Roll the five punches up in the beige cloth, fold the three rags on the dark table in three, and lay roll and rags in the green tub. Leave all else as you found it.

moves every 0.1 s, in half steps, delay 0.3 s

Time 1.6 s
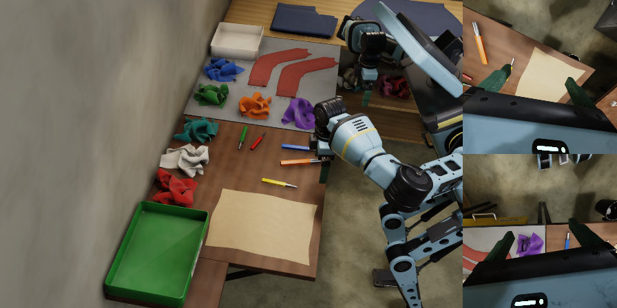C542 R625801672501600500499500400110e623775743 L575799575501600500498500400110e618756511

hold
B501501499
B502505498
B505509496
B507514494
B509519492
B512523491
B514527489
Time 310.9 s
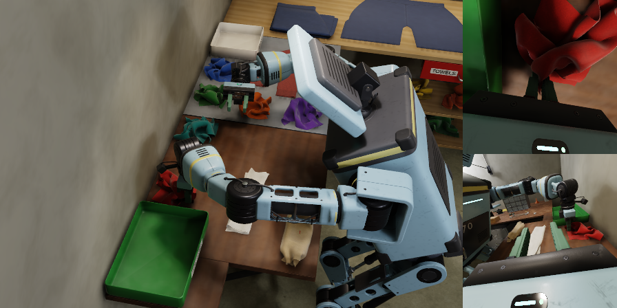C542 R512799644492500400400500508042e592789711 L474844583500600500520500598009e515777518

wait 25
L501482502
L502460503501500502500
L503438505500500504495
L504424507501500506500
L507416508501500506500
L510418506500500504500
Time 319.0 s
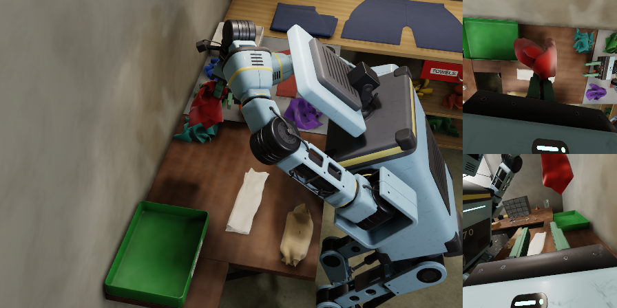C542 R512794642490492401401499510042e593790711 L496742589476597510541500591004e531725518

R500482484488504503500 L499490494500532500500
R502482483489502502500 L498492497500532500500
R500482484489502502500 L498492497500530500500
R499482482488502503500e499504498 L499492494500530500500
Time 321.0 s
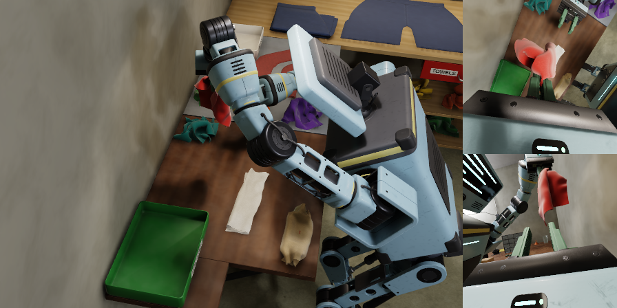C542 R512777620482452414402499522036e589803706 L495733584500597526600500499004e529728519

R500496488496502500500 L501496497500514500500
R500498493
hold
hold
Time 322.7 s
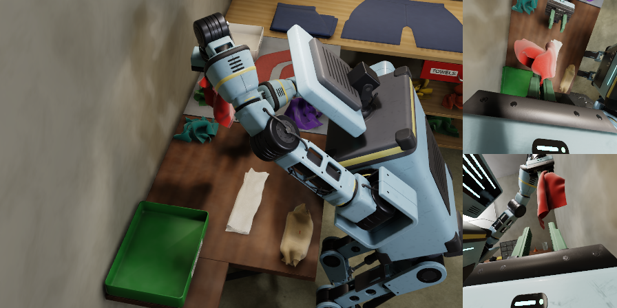C542 R511776615480445419403500524036e586807703 L495731583506597525598500480004e531726522

hold
R497498488
R494496474
R491492461
R491492452
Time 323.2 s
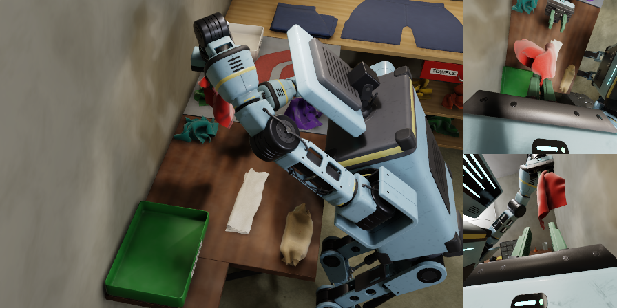C542 R511776615480445419403500524036e586807703 L495731583506597525598500480004e531726522

R490490448
R488488447
R488486447e465502472
R490484450
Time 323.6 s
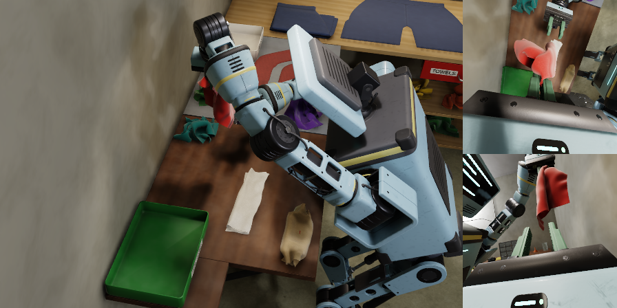C542 R510774608480445419403500524036e582809699 L495731583506597525598500480004e531726522

R489484458
R490486464
R494486474
R497490483
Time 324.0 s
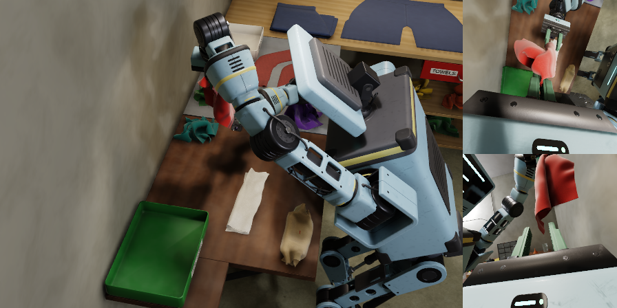C542 R507772596480445419403500524036e575810693 L495731583506597525598500480004e531726522

R498494492
hold
hold
hold
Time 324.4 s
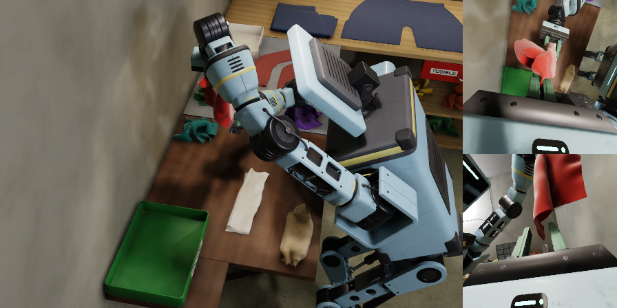C542 R506769590480445419403500524036e570811689 L495731583506597525598500480004e531726522

hold
hold
R500500500500500500464
hold
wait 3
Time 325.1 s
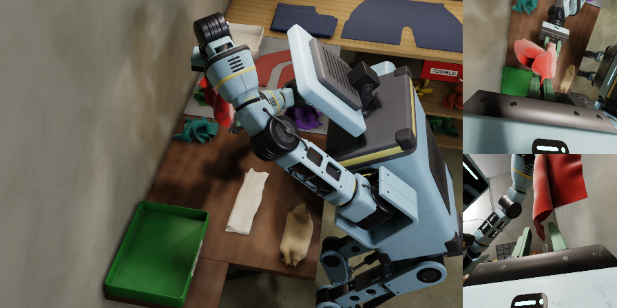C542 R506768590480445419403500524022e570811689 L495731583506597525598500480004e531726522

hold
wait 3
R500494500507500500500 L499502494504502500500
R500486500517502497500 L498506485511502498500
R499478503526502497500 L495510475516500495500e485516442
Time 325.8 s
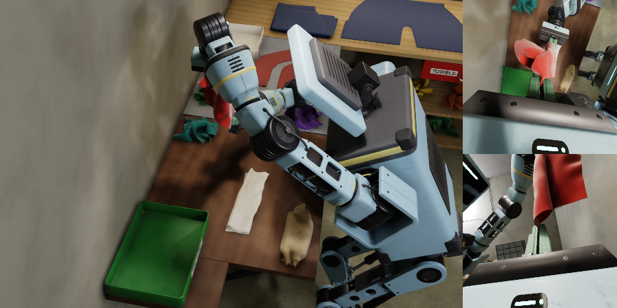C542 R506768590480445419403500524002e570811689 L495731583506597525598500480004e531726522

R501476502532502495500 L495514471519500496500
R499474503534504494500 L496514473520502495500
R500474504534504494500 L497516474520502495500
R500476504534504494500 L497518474520500495500
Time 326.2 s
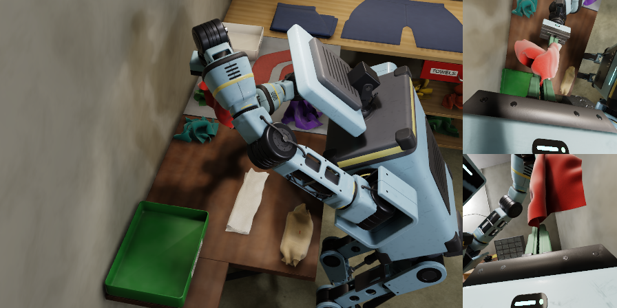C542 R506766590479455413403499525002e570803693 L494732580507595532598500479004e529728515

R500476504535504493500 L497520474520500495500
R500478504535504493500 L495520475520502495500
R500478504536502495500 L496522477520502495500
R499480505535502496500e524376490 L497524479520500495500
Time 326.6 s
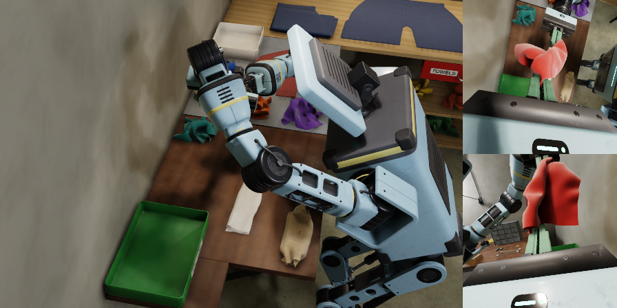C542 R506760591475478406404497526002e571781700 L494736574510589545598500479004e525735501

R499480505534504494500 L497524479520500495500
R500482504534504494500 L498524480520502495500
R500482504535504493500 L497526483520502495510
R499482505536504495500e523414464 L497528483520500495500
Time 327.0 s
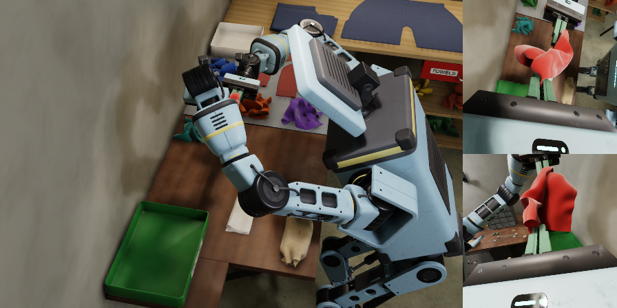C542 R505756592473504404404494527002e575755700 L493741569513580558598500479004e524744489

R500484504535504496500e518430464 L500530484520500495521
R500488504534504494500e516440463 L498530485520502495500
R500488504532504495500e511450463 L499528487519502496500
R499492503521502497500e500482484 L499518491512500497500
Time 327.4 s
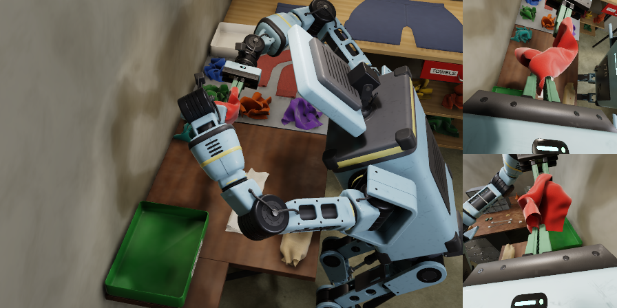C542 R505752594471532410404490528002e581731692 L492747565516568571598499478021e524756477

Re490516506
Re482534517
Re481538518
Re482538517
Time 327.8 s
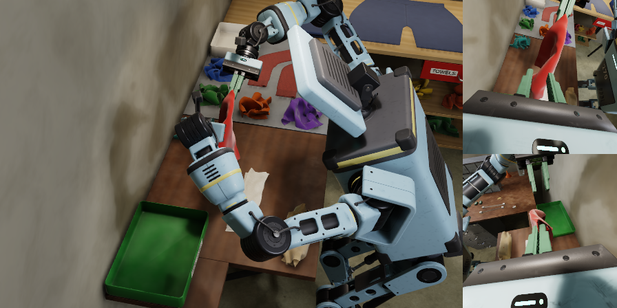C542 R505750594470549418405488527002e581726688 L492751562518559578598499478029e526762472

Re480540514
Re479542512
Re479544512
Re480542509
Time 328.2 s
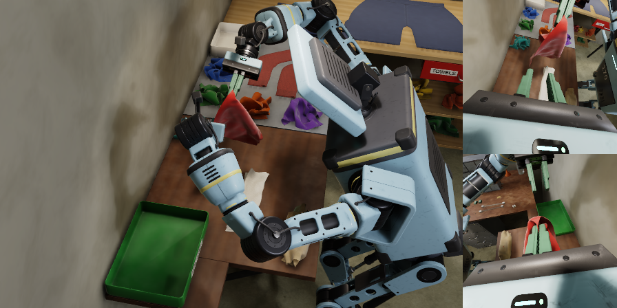C542 R505750594470549418405488527002e577734692 L492752563518560578598499478029e526762472

Re478542506
R500500500e477544504
Re476548502
Re477548500
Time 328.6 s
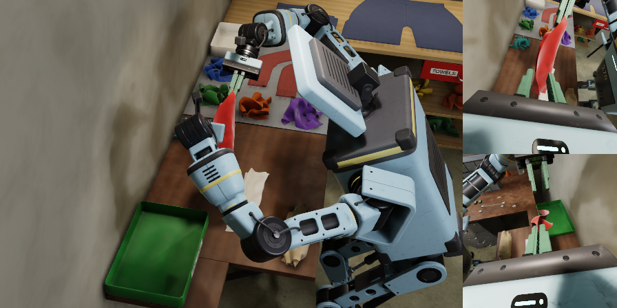C542 R505750594470549418405488527002e574741693 L492751563518560578598499478029e525762472

Re475550496
Re475546494
R498496501507502500500e480526489 L499508498504500500511
R499492503521504497500 L499522494512500497500
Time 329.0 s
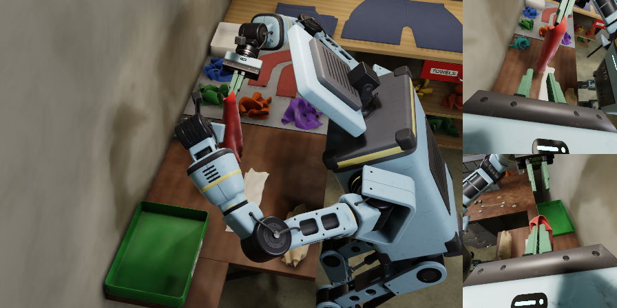C542 R505750594471549418405488527002e569751694 L492752563518560578598499478029e525762472

R500490504531504493500 L500530488519500496500
R500488504534504494500 L501532486520502495500
R499490505535504496500 L500536488520502495500
R500490507535504496500 L499536491520500495500
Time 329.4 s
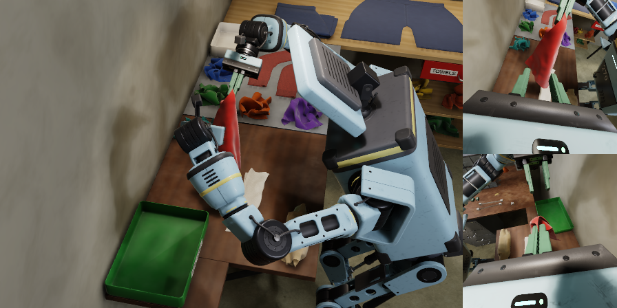C542 R505749595470555422405487528002e564755691 L492754562519556581598499478040e526765470

R500492504534504494500 L502536492521500497500
R500492504534504494500 L502538492521502497500
R500494504534504494500 L500538493520502495500
R501494506534504494500 L501540495520500495500e520536479
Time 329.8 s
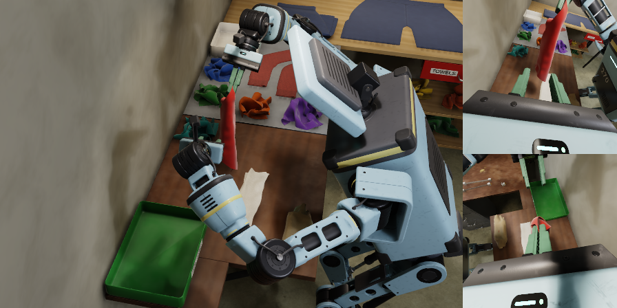C542 R505747596471574439405484527002e563743683 L492761560521543588597499478040e529775464

R500494504535502496500 L501540495520500495500
R500496504535502496500 L503540494520502495500
R500496504534504494500 L503540494520502495500
R500496504534504494500 L502542496520500495500
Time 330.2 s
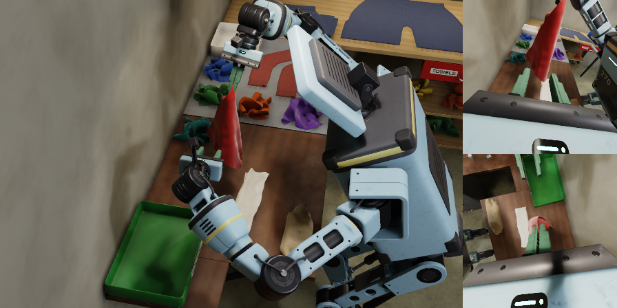C542 R505745598474589463405482525002e561732670 L492770558522526594597500477040e535786458

R500496504535504496500 L502542496520500495500
R500498504535504496500 L503544498520502495500
R500498504527504496500 L503544498517502497500
R500498504517502497500 L503552498
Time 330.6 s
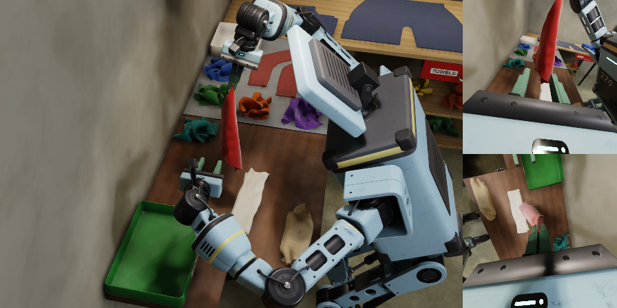C542 R505744598477596484404481522002e561726661 L492778557523512596597500477040e538792457

R500500504 L503548498
R500500504 L504540500500500500500
R500500504 L503528501
hold
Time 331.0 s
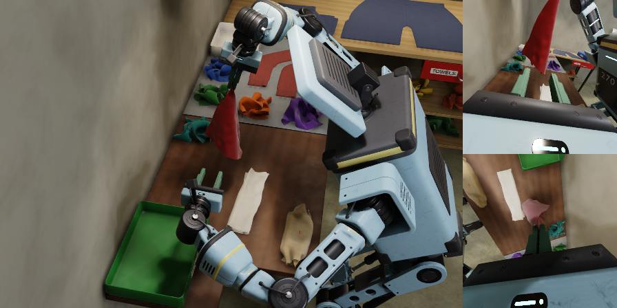C542 R505744599480598503404479520002e561723652 L493788556524501597597500476040e541801456

hold
hold
hold
hold
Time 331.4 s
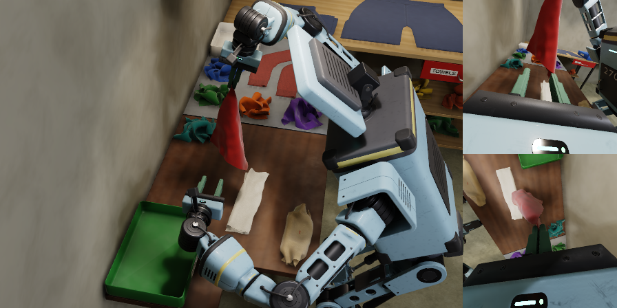C542 R505744600479598504404479520002e561723652 L494794556524500597597501476040e542803456

hold
hold
hold
hold
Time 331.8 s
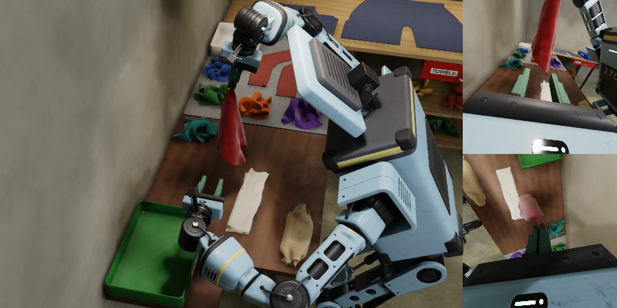C542 R505744600479598504404479520002e561723652 L494794556524500597597500476040e542803456

hold
hold
hold
hold
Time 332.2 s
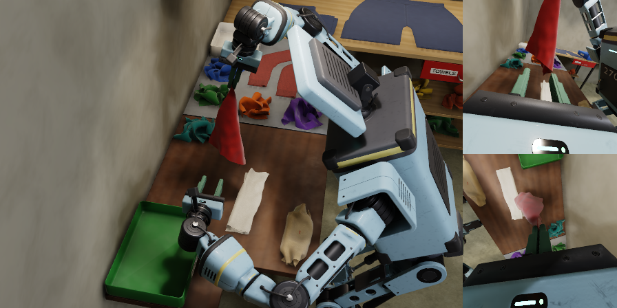C542 R505744600479598504404479520002e561723652 L494794556524500597597500476040e542803456

hold
hold
hold
hold
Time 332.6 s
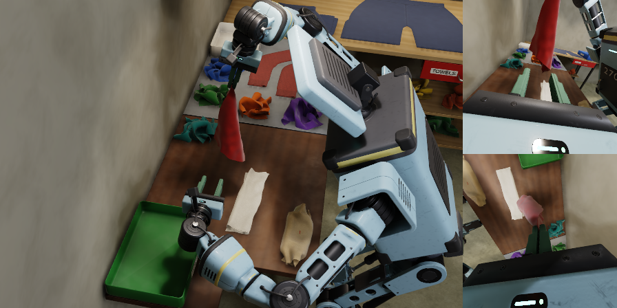C542 R505744600479598504404479520002e561723652 L494794556524501597597500476040e542803456

hold
hold
hold
hold
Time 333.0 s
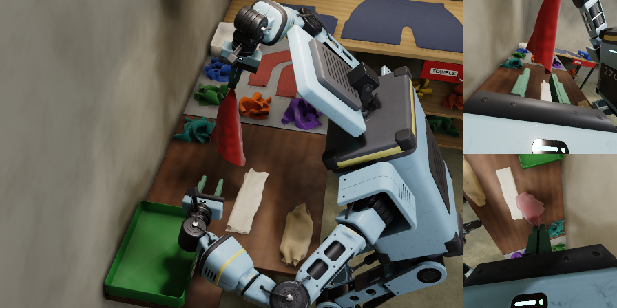C542 R505744600479598504404479520002e561723652 L494794556524501597597500476040e542803456

hold
hold
hold
hold
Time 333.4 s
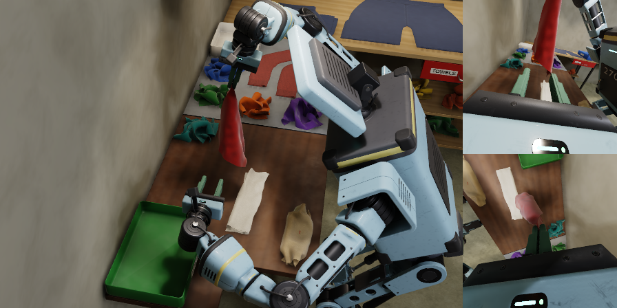C542 R505744600479598504404479520002e561723652 L494794556524501597597500476040e542803456

hold
hold
hold
hold
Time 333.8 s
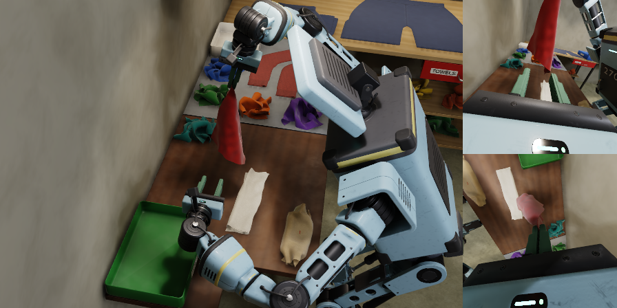C542 R505744600479598504404479520002e561723652 L494794556524501597597500476040e542803456

hold
hold
hold
hold
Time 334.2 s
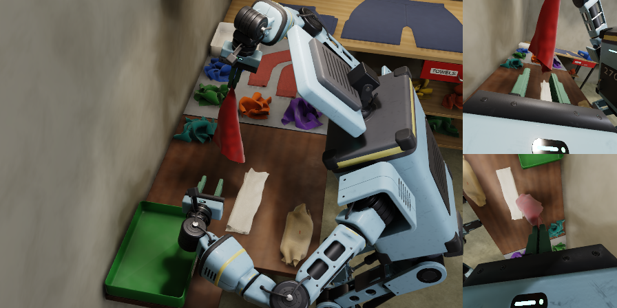C542 R505744600479598504404479520002e561723652 L494794556524501597597500476040e542803456

hold
hold
hold
hold
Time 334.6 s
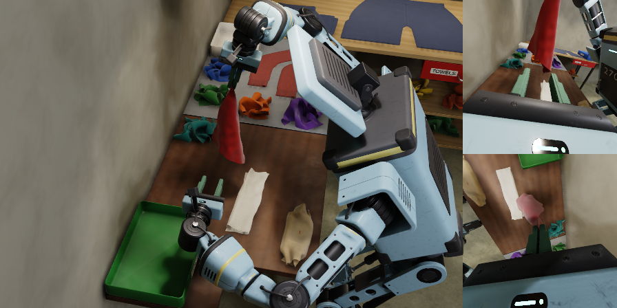C542 R505744600479598504404479520002e561723652 L494794556524500597597500476040e542803456

hold
hold
hold
hold
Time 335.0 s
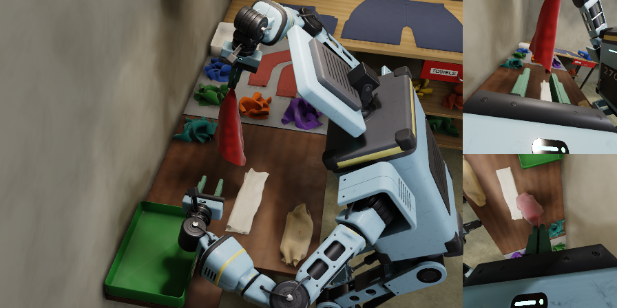C542 R505744600479598504404479520002e561723652 L494794556524500597597500476040e542803456

hold
hold
hold
hold
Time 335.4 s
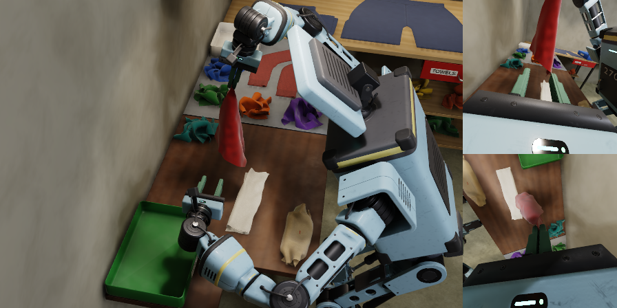C542 R505744600479598504404479520002e561723652 L494794556524500597597500476040e542803456

hold
hold
hold
hold
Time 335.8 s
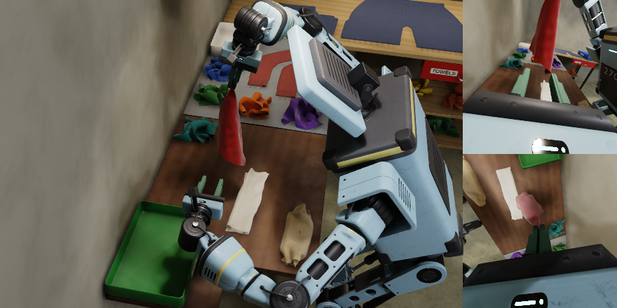C542 R505744600479598504404479520002e561723652 L494794556524500597597500476040e542803456

hold
hold
hold
hold
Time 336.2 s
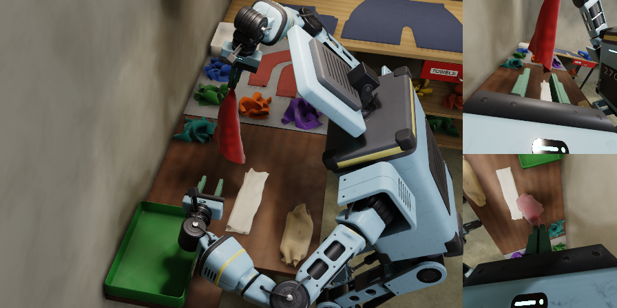C542 R505744600479598504404479520002e561723652 L494794556524500597597500476040e542803456

hold
hold
hold
hold
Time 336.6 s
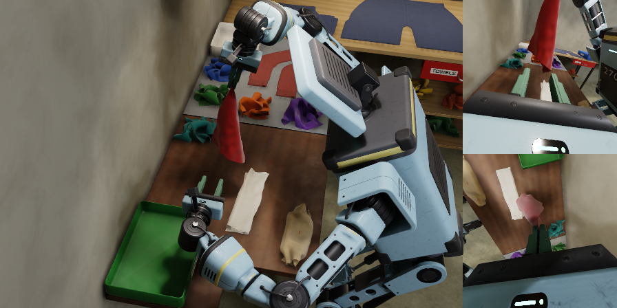C542 R505744600479598504404479520002e561723652 L494794556524500597597500476040e542803456

hold
hold
hold
hold
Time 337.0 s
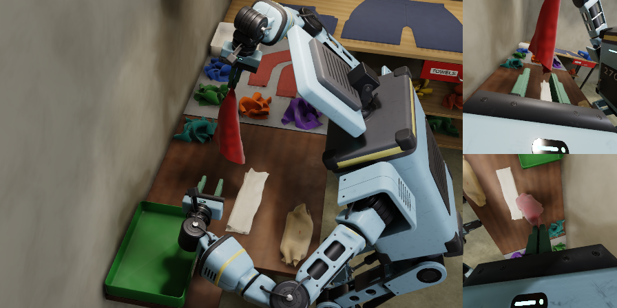C542 R505744600479598504404479520002e561723652 L494794556524500597597500476040e542803456

hold
hold
hold
hold
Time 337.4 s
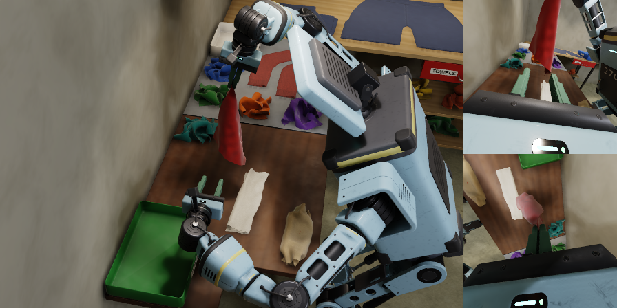C542 R505744600479598504404479520002e561723652 L494794556524500597597500476040e542803456

hold
R500500500502492499500 L501500502500502500500
R500500500504482500500 L500500504
R500500500506472499500 L499498505498504501500
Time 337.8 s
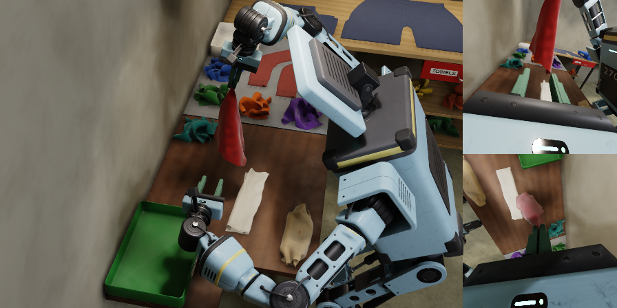C542 R505744600479598504404479520002e561723652 L494794556524500597597500476040e542803456

R500500500508466498500 L500498504497506499500
R500500500508464498500 L501498506497506499500
R499500498505464497500 L501498506498504501500
R499500498505464497500 L500496507498504501500
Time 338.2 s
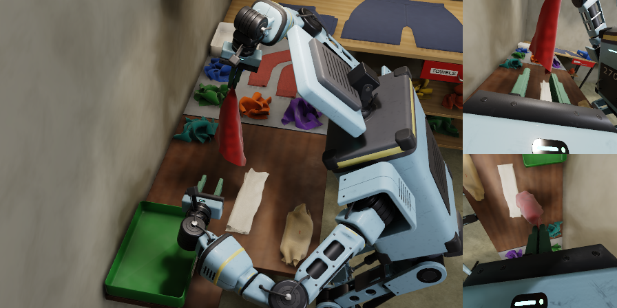C542 R505744600480598504402479508002e560723652 L494793557526501597597501474040e541803457

R500500500506462499500 L500498507498506501500
R500500500506462499500 L501498506498506501500
R500500500505464497500 L501498506498506501500
R500500500506464499500 L500498507497504502500
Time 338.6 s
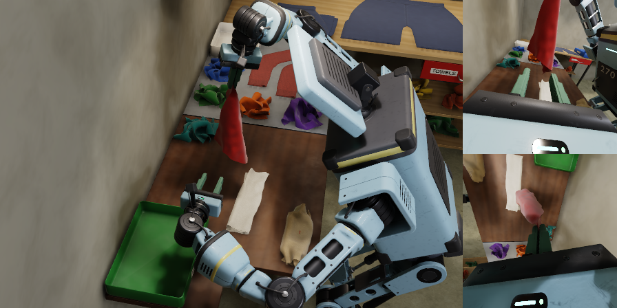C542 R505744600481598503404482481002e559724652 L494793558529503596596500471040e539803459

R500500500506464499500 L500498507497504502500
R500500500506464499500 L501498506498506501500
R500500500506462499500 L501498506498506501500
R500500500506462499500 L501498506498506501500
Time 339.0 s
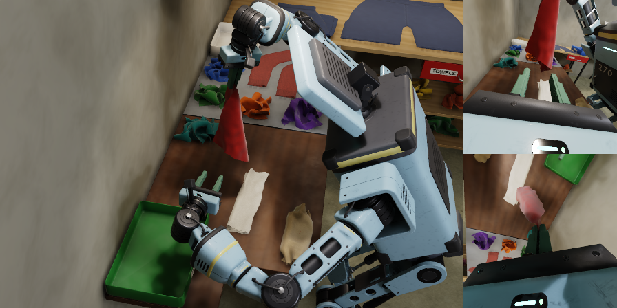C542 R505744600481598502414484451002e558726652 L494792560533505594594501467040e536802462

R500500500505464497500 L501498506497506499500e491490508
R500500500505464497500 L500498507497504499500
R500502500504464500500 L500498507498504501500
R501502497504464500500 L501498506498506501500
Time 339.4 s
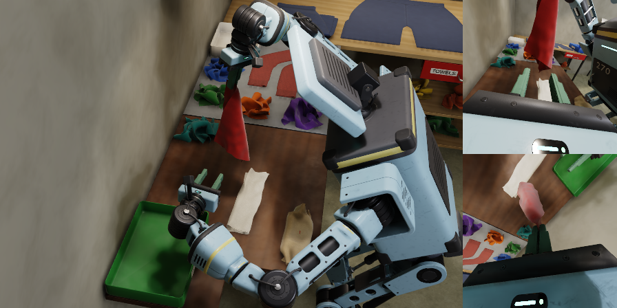C542 R505744600482598501429487431002e558727652 L494792561537506593593501463040e535802464

R500500500506462499500 L501496506497506502500
R500498500506462499500 L500498507497506502500
R500500500504464500500 L500498507
R500500500504464500500 L500498507498504501500
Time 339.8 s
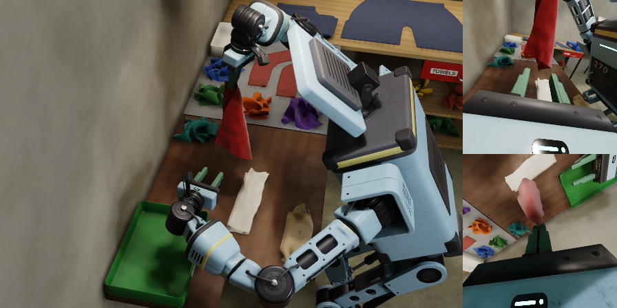C542 R505744600483599499449491414002e557728652 L494792562541508591591500459040e533800466

R500500500504464500500 L501498506498506501500
R500500500504462500500 L502498508498506501500
R500500500506462499500e504494500 L501498506498506501500
R500500500507464500500e510486501 L501498506497506499500
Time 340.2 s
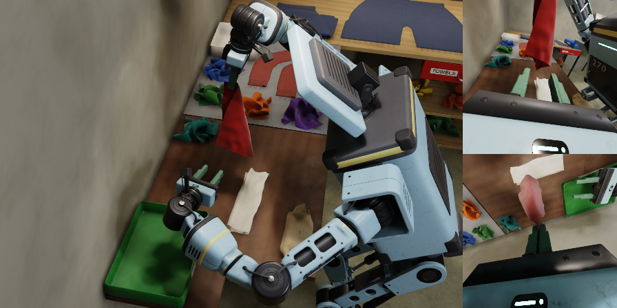C542 R505744600484599498475494403002e556729652 L494791564544510589590501456040e531800468

R501500497505464501500 L501496506497506499500
R500500500503464501500 L500496507498504501500
R500500500504464500500 L500498507498504501500
R500500500504468500500 L501500506498504501500
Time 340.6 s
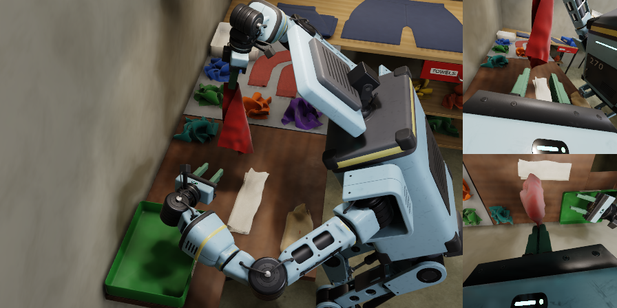C542 R505744600484599498502498400002e557728652 L495791565548511587588500452040e529799471

R499500498503472501500 L500500504498504501500
R500500500503478501500 L499498503498504501500
R500500500502486499500 L499498503
R500500500502492499500
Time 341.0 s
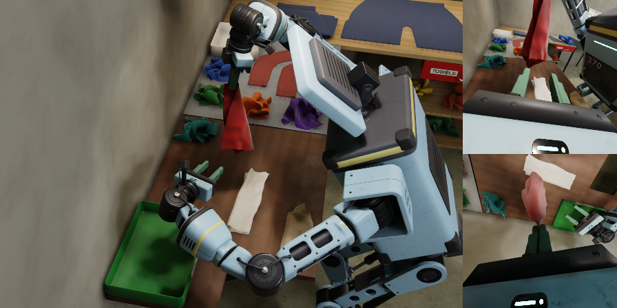C542 R505744600485599497531501405002e556729652 L495790567551513585586500449040e527798474

hold
hold
hold
hold
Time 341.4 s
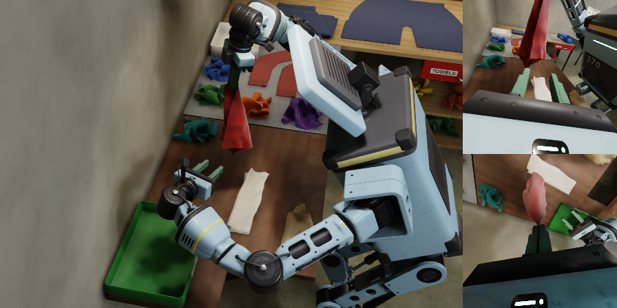C542 R505744600485599496540502408002e556729652 L495790567552514584585500447040e526797475

hold
hold
hold
hold
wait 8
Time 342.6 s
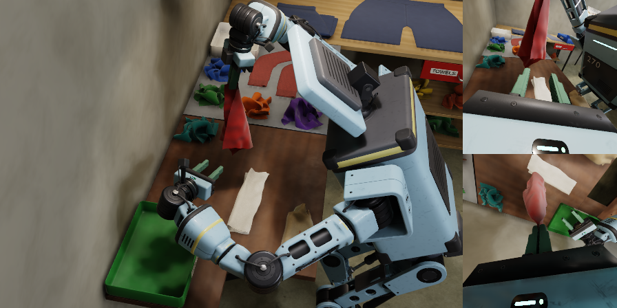C542 R505744600485599496539503408002e556729652 L495790567552514584585500447040e526798475

hold
hold
hold
hold
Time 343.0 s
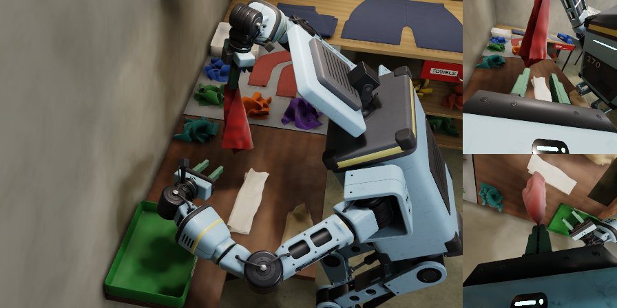C542 R505744600485599496539503408002e556729652 L495790567552514584585500447040e526798475

hold
hold
hold
hold
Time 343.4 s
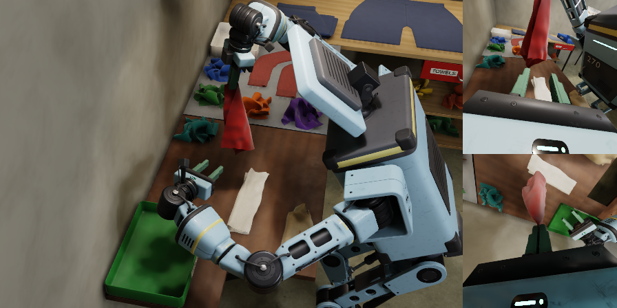C542 R505744600485599496539503408002e556729652 L495790567552514584585500447040e526798475

hold
hold
hold
hold
